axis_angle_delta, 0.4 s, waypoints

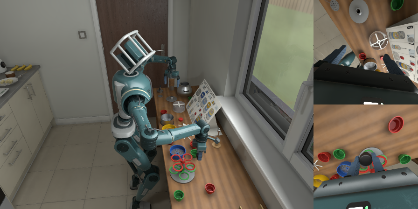R 391 -447 143, 0 0 -100, -18 -98 0, 34. L 349 303 233, 0 1 -100, 77 -64 -1, 110. Base. Camera 80 -1322 1057, 7 85 -53, 99 -10 -3

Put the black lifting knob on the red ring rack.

right position: -8.1 0.2 3.0; rotation: 0.02 0.03 1.00 7.7; gripper: 3.0
left position: 0.0 0.0 0.0
base: 0.0 0.0 0.0
